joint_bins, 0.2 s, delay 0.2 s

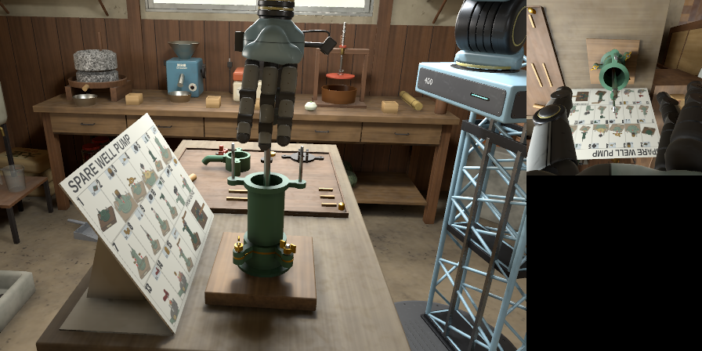R joints -28 32 -7 101 6 45 -54, 684 261 1190, 3 2 -100, 31 95 3, 152, tips 0 -87 178, 30 120 161, 0 88 179, -30 120 161. Torso joints 707. Base. Camera 859 985 1392, -21 -90 -37, -98 21 2

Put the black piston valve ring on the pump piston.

128 124 128 127 127 133 128 254 128 133 129 128 128 128 128 124 128 128 128 128 128 128 128 128
